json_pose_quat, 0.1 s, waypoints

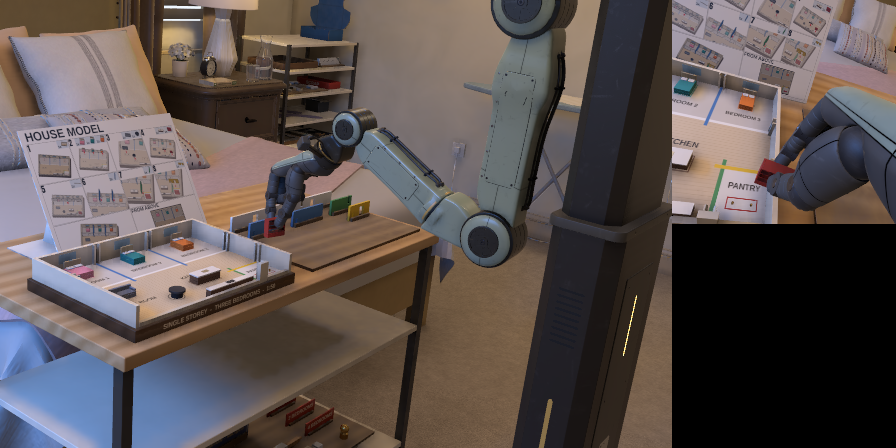R 539 72 139, 9 25 -96, 96 -27 2, 0, tips 19 43 149, 21 70 150, 8 54 76, -13 51 67. Base. Camera -541 1330 658, 57 -77 -30, -78 -61 10
{"arm": {"position": [0.539, 0.072, 0.139], "rotation": [0.073, -0.789, -0.599, -0.112], "gripper": 0.000, "thumb": [0.019, 0.043, 0.149], "index": [0.021, 0.070, 0.150], "middle": [0.008, 0.054, 0.076], "ring": [-0.013, 0.051, 0.067]}, "base": [0.000, 0.000, 0.000]}

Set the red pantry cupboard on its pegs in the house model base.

{"arm": {"position": [0.536, 0.096, 0.102], "rotation": [0.086, -0.722, -0.678, -0.105], "thumb": [0.020, 0.050, 0.147], "index": [0.022, 0.063, 0.148]}}
